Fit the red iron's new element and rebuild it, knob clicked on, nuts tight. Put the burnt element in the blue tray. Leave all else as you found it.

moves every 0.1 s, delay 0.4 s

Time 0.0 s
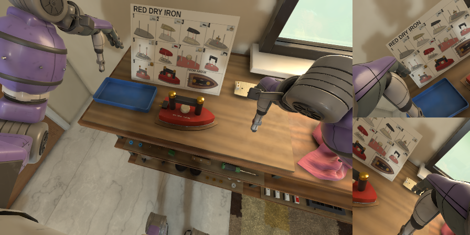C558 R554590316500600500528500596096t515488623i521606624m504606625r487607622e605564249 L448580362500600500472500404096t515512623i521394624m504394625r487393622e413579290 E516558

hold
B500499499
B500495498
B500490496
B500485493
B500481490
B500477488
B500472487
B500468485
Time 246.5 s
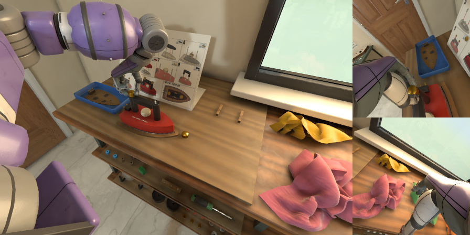C543 R594559265500600500566500575096t515488623i521606624m504606625r487607622e605543184 L460577371500600500596500473017t515470624i524439626m506438625r490460564e420521328 E541543

L499500500500558499500i498510497r500499497
L499499500500557499500
L499499500501556499500
L499500500501554499500r500499498
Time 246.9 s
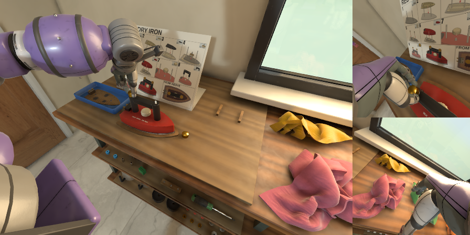C543 R594559265500600500566500575096t515488623i521606624m504606625r487607622e606543184 L461577371500600499545499411017t516470624i524439626m506438625r490460560e403530316 E541543

L499500500500552499500
L500500501499551499500
L500500501499551499500t500484495i497511496m500508497r500499499
L500500501499552499500
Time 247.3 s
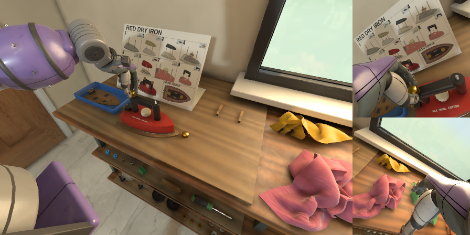C543 R594559265500600500566500575096t515488623i521606624m504606625r487607622e606543184 L460577371499600500467499406016t516470624i525439626m506438625r490459558e393537303 E541543

L500500501499555499500
L500500500499556499500
L500500500500558500500
L500499501500558500500
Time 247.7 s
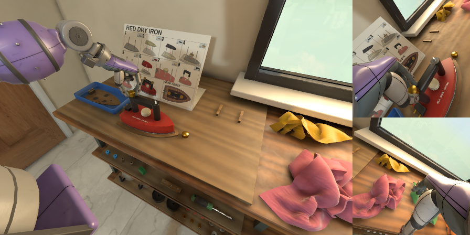C543 R594559265500600500566500575096t515488623i521606624m504606625r487607622e606543184 L460578371499600500412499452016t516470624i525439626m506438625r490458556e393536304 E541543

Re500501500 L500499501499560500500e550482538
L501500501499559501500
L501499500500558501500e548485525
L501499500499558501500t500485496i498510497m500507497
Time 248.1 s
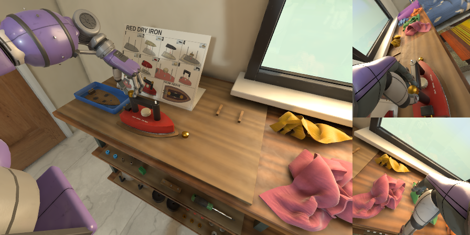C543 R594559265500600500566500575096t515488623i521606624m504606625r487607622e606543184 L460578371500600501404500529017t515470624i524439626m506438625r490457555e404530317 E541543

L501499500499542501500t500493498i499504499m500503499
Lt501500500i500499500m500499500
L501499500500502501500t500501500i500499500
Lt500501500i500498500m500498500
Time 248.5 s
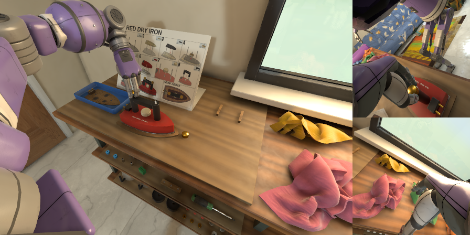C543 R594559265500600500566500575096t515488623i521606624m504606625r487607622e606544184 L460578371501600501457499590017t515470624i524439626m506438625r490457555e423524330 E541543

Lt500501500i500498500m500497500
Lt500503500i500496500m500496500
Lt500506500i500492500m500494500r500502505
Li500494500r500501505
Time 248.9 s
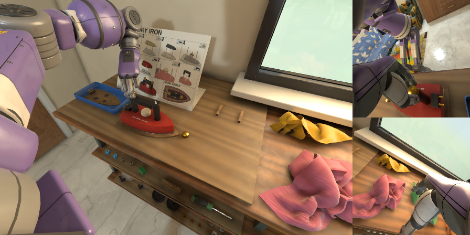C543 R594560265500600500566500575096t515488623i521606624m504606625r487607622e606544184 L460578371500600500492500600020t515472624i524437626m506436625r490457555e430522333 E541543

Lt500502500r500501505
Lr500501506
L500500500500484500500r500501505
L500500500500461500500r500501504
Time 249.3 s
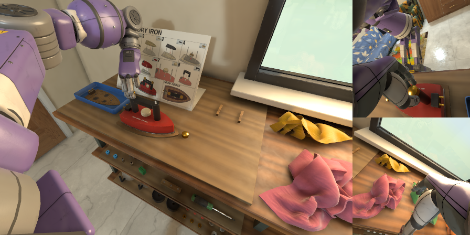C543 R594560265500600500566500575096t515488623i521606624m504606625r487607622e606544184 L460577371500600500491500600027t515475625i524433626m506432625r490458556e430522333 E541543

L499500500500446499500r500500502
L499500500500443499500
L499500500500441499500
L500500500500441499500
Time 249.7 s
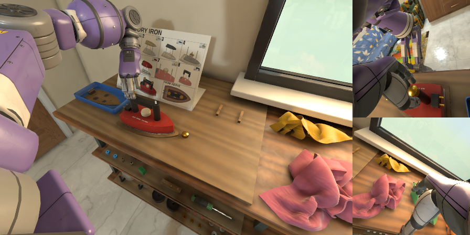C543 R594560265500600500566500575096t515488623i521606624m504606625r487607622e605544184 L461577371500600500484500599033t515477624i524429626m506429625r490460564e429523332 E541543

L500499499500441499500
Re500499500 L500499499500442499500e462521461
L500499500501441499500
L501500501501444499500
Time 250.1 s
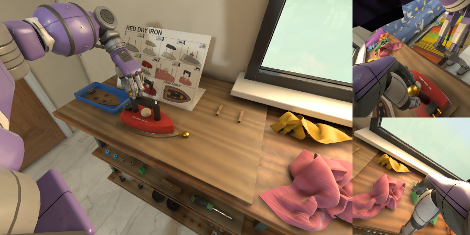C543 R594560265500600500566500575096t515488623i521606624m504606625r487607622e606544184 L460578371499600500419499559032t515477625i524429626m506429625r490460566e412527324 E541543

L500500500501447499500
L500499500501448499500
L501499500501449499500
L501499500500448500500
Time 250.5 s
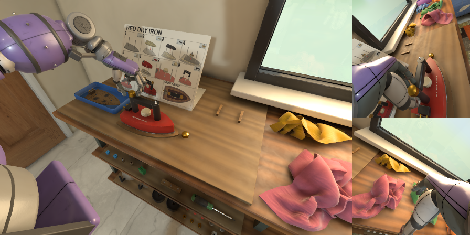C543 R594560265500600500566500575096t515488623i521606624m504606625r487607622e606543184 L460578371499600500402499480032t515477625i524429626m506429625r490460566e396534309 E541543

L501500500500446500500
L500500501501445500500
L500500501501442500500
L500500500500442500500
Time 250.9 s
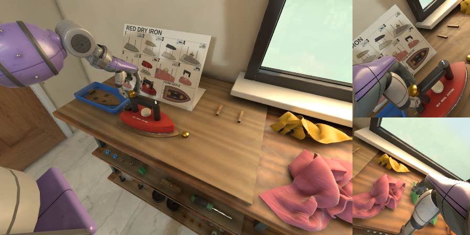C543 R594560265500600500566500575096t515488623i521606624m504606625r487607622e606543184 L460578371500600500441499419032t515477625i524429626m506429625r490460566e391535301 E541543

L501500500499440501500
Re500499500 L500500500499441501500e543486539
L500500500499442501500t500497500i500505500m500503500
Re500500500 L500499500499441501500t500495500i500507500m500505500e543482528
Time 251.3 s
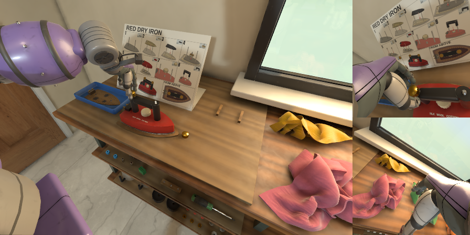C543 R594560265500600500566500575096t515488623i521606624m504606625r487607622e606543184 L460578371501600500514500401032t515477625i524429626m506429625r490460566e397532309 E541543

L500501498498444501500t500495500i500507499e541478522
L500498499499464502500t500495500i500507499m500505500
Lt500495500i500507500m500505500
Lt500501500i500501500m500505500
